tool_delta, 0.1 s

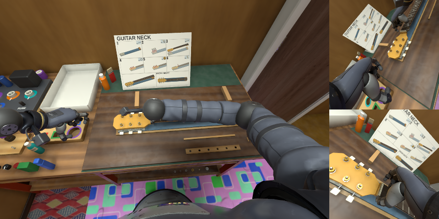R -58 560 368, -1 100 0, -8 0 100, 35, tips 15 13 125, 15 82 126, 6 43 73, -10 40 65, -21 39 59. L -340 499 263, -1 100 0, -51 -1 -86, 37, tips 15 -11 113, 15 -82 113, 7 -44 74, -10 -40 66, -22 -39 60. Base. Head -9 54. Camera 1492, 0 81 59, 100 0 0

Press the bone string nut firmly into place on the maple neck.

R500500503500500500499t500499500i500500499m500500500r500500500l500500501 L500500500500500500499t499500500i499500500m500500499r500500499l500500500 B500500500
